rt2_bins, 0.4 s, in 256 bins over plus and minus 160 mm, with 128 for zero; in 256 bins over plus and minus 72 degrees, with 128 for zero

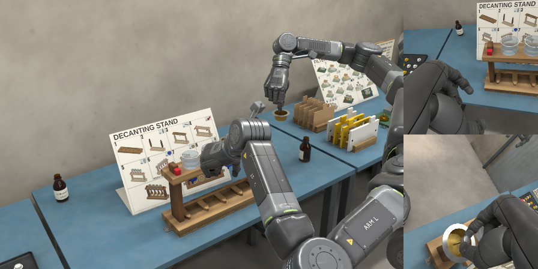R 432 -247 334, -1 0 -100, -8 100 0, 1, tips 15 34 124, 16 56 125, 7 45 63, -10 43 56, -22 42 51. L 439 232 348, 0 -42 -91, -100 0 0, 26, tips 15 -18 124, 15 -75 126, 6 -43 74, -10 -41 66, -22 -39 59. Base. Camera 72 1050 910, 41 -79 -45, -90 -44 -4

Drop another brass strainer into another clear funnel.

0 167 181 153 128 128 111 255 128 128 128 128 128 128 128 128 128 128 128 128 128 128 128 128 128 128 128 128 128 186 128 128 128 128 128 128 128 128 128 128 128 128 128 128 128 128 128 128
